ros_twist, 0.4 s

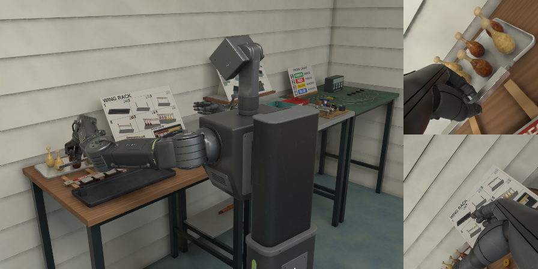R 526 -140 1121, 35 94 6, 94 -35 -1, 81, tips 13 -10 103, 18 89 104, 3 90 105, -11 90 102, -24 88 86. L 716 348 933, -2 14 -99, -99 -13 0, 7, tips 13 -33 105, 18 -53 107, 2 -52 106, -8 -34 55, -18 -33 50. Base. Camera -794 768 1534, 78 -54 -32, -58 -82 -2

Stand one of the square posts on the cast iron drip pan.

right_twist: {linear: {x: 0.000, y: 0.000, z: 0.000}, angular: {x: 0.00, y: 0.00, z: 0.00}}
right_gripper: {position: 0.081}
right_thumb: {thumb_x: 0.000, thumb_y: 0.000, thumb_z: 0.000}
right_index: {index_x: 0.000, index_y: 0.000, index_z: 0.000}
right_middle: {middle_x: 0.000, middle_y: 0.000, middle_z: 0.000}
right_ring: {ring_x: 0.000, ring_y: 0.000, ring_z: 0.000}
right_little: {little_x: 0.000, little_y: 0.000, little_z: 0.000}
left_twist: {linear: {x: -0.112, y: 0.024, z: 0.060}, angular: {x: -0.85, y: 0.00, z: 0.09}}
left_gripper: {position: 0.000}
left_thumb: {thumb_x: 0.000, thumb_y: 0.000, thumb_z: 0.000}
left_index: {index_x: 0.000, index_y: 0.000, index_z: 0.000}
left_middle: {middle_x: 0.000, middle_y: 0.000, middle_z: 0.000}
left_ring: {ring_x: 0.000, ring_y: 0.000, ring_z: 0.000}
left_little: {little_x: 0.000, little_y: 0.000, little_z: 0.000}
cmd_vel: {linear: {x: 0.000, y: 0.000}, angular: {z: 0.000}}
